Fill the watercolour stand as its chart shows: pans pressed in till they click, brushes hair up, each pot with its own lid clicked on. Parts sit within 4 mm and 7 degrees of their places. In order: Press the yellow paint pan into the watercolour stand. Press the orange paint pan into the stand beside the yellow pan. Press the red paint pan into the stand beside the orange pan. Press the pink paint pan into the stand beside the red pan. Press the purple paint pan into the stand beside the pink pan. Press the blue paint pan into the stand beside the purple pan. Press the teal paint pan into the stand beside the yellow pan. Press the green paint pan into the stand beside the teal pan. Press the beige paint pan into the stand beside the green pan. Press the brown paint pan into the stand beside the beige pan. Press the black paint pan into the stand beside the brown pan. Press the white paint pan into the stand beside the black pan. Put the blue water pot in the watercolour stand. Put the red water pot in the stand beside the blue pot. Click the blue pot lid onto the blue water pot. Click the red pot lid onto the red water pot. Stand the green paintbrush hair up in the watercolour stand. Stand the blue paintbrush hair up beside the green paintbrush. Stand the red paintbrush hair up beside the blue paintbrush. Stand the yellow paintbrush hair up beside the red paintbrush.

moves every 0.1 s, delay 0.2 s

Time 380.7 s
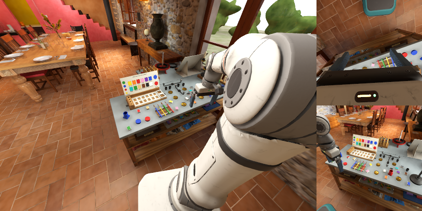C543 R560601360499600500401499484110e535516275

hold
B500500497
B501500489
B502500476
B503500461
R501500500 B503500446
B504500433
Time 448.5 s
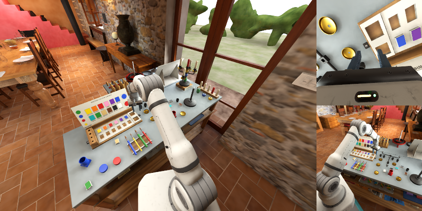C543 R454668414500600500403500476044e492561344

R544501517500519500500
R543500517500519499500
R543500517500518499500
R543500517500518500500
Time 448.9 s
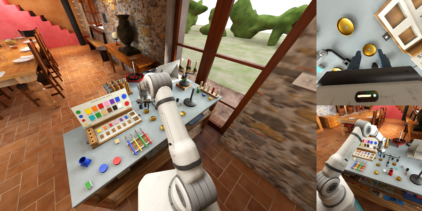C543 R475669422500600500400500507044e504561349

R544500517500519500500
R544501516500519500500
R544501516500519500500
R544501517501519500500
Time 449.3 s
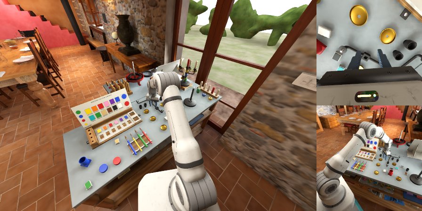C543 R492669429500600500406500533044e513562352

R544500517500519500500
R544501517500519499500
R544501517500519499500
R544503517501518500500
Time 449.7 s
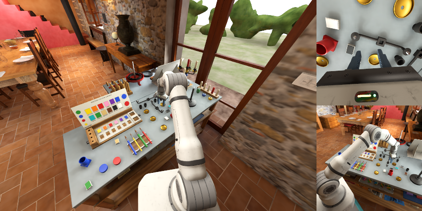C543 R510670437500600500418500557044e522566356

R541505516501517500500
R530508512500514500500
R517509507500510500500
R507506503
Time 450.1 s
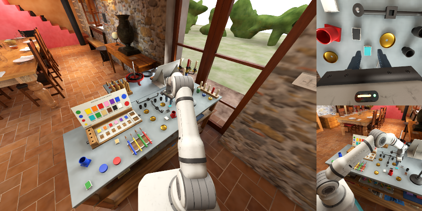C543 R526672443500600500434500575044e530571360

hold
hold
R500500499
R500501499
R500506499500501500500
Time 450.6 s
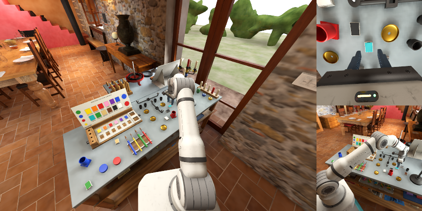C543 R528673444500600500437500578044e532573361

R499512499500502500500
R499519499500503500500
R499522499
R500519499500501500500
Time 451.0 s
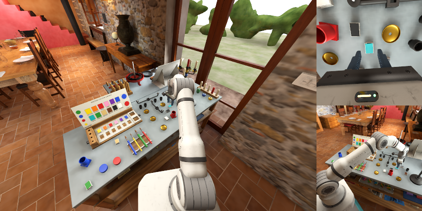C543 R528677444500600500438500579044e531575362

R500513499
R500505500
hold
hold
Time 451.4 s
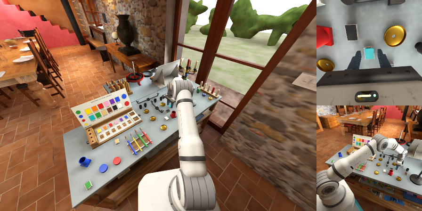C543 R528684443500600500440500580044e531578363

R500500500500500500460
R500500500500500500460
R500500500500500500460
R500499499500500500467
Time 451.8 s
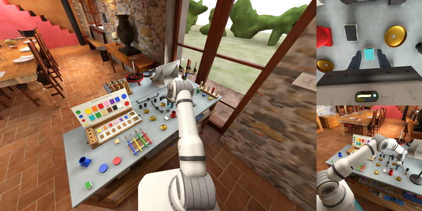C543 R528684444500600500440500580033e531578363

hold
hold
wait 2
R500486500
R499472499
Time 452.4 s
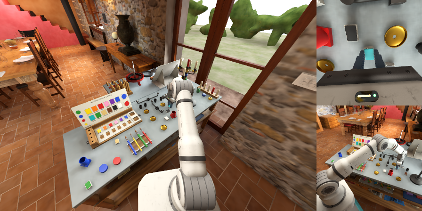C543 R528684443500600500440500580025e531578363

R490460494500495500500
R479459486500489500500
R466468478500486499500
R458480473500485500500
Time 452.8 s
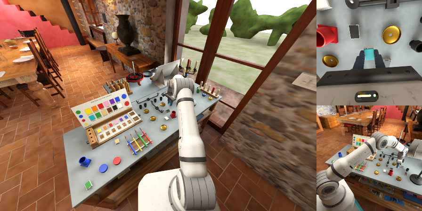C543 R525672442500600500436500577025e529568358

R453492470499484500500
R452497470499484500500
R452500469500484500500
R452501469500484500500
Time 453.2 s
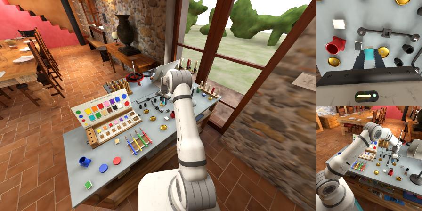C543 R511665432500600501423500564025e523559352

R452502469500484500500
R452502470499485500500
R452502470499485501500
R452501469500484501500
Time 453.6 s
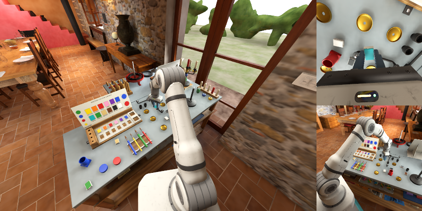C543 R489666418501600501409500542025e510552344

R452501469500484500500
R452502469500484500500
R452503470499485500500
R452502470500485501500
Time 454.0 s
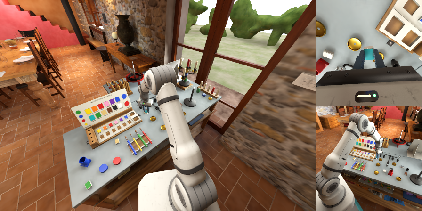C543 R469666405501600501402500521025e500550338

R452501469500484501500
R452501469500484500500
R452502469500485500500
R452503470500485500500
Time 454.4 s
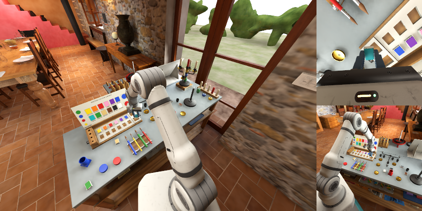C543 R450667392500600501400500498025e490550332

R452502470499484500500
R452502470499484500500
R452502469500484501500
R452501469500485501500
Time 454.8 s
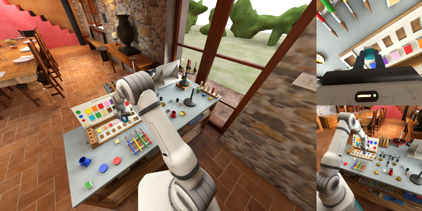C543 R430668379501600500403501476025e479552326

R452501469500485500500
R452503470500484500500
R452504470500484500500
R455506471500485501500
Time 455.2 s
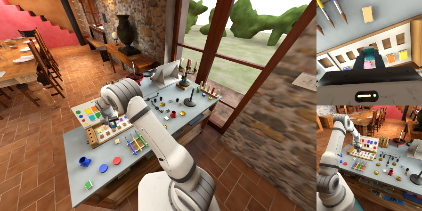C543 R410669366500600500410501455025e469557319

R467509478500489501500
R480511487500492500500
R492507495
hold
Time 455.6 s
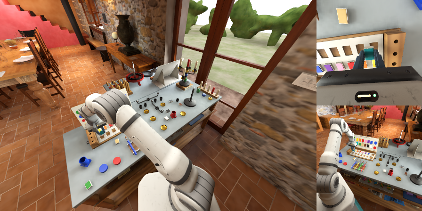C543 R395672356500600501420500439025e461563315

hold
hold
R500506501
R500512501500501501500
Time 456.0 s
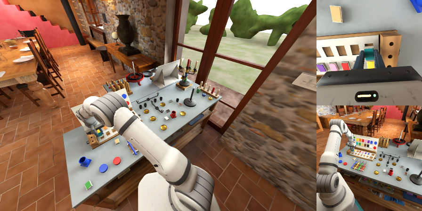C543 R393673355500600501422500438025e460564315

R500514500
R500512500
R500511500
R500512500
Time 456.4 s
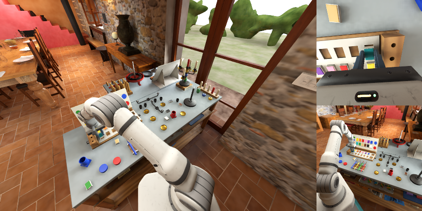C543 R393678355499600501421500438025e459566316

R501513500
R501514500
R501515500
R501514500
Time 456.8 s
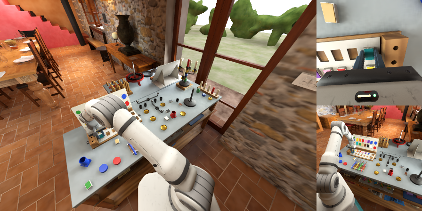C543 R392681355499600501421500438025e458568317

R501509500
R501504500
R501501500
R501498500
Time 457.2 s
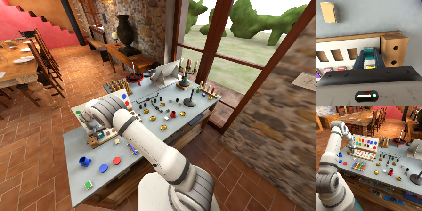C543 R393680355499600501421499438025e459567316

hold
hold
R501497500500500499510
R501497500500500499508
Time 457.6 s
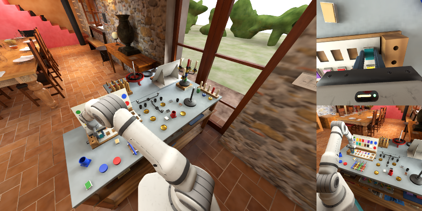C543 R393680355499600501421499438025e459567316

hold
hold
hold
R500501500
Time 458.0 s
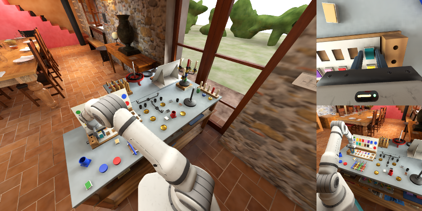C543 R393680355499600501421500438033e459567316

hold
hold
R500486500
R500471499
R501456495500499500500
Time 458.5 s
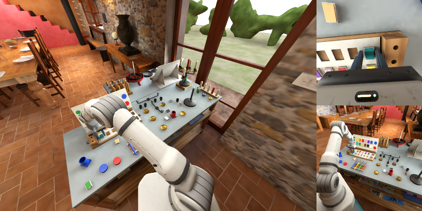C543 R393680355500600501421500438033e459566316

R502452488500499500511
R503460472500498500500
R505476456500497500500
R506493446499497499500
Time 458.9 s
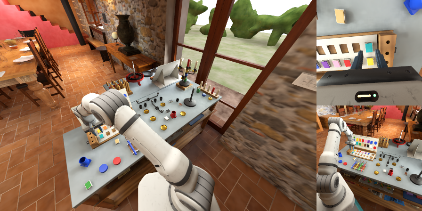C543 R394662352499600501422500437040e465555310

R507503443499497500500
R507509443500496500500
R507510443500496500500
R506511444499497500500
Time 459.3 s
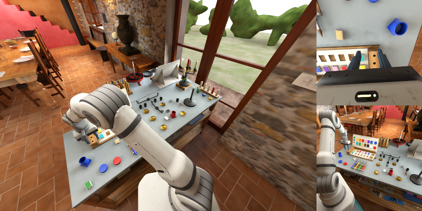C543 R397660330499600500425500434044e467547298

R507512444499497500500
R507512444500497499500
R507512444500497499500
R506513444499497500500
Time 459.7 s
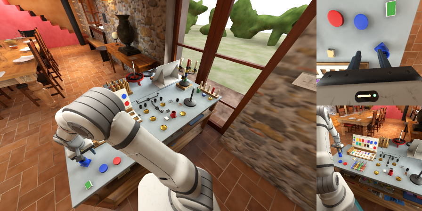C543 R400665307500600500428500430044e467543287

R506515447499497500500
R505516462499497500500
R503515478
R501509492
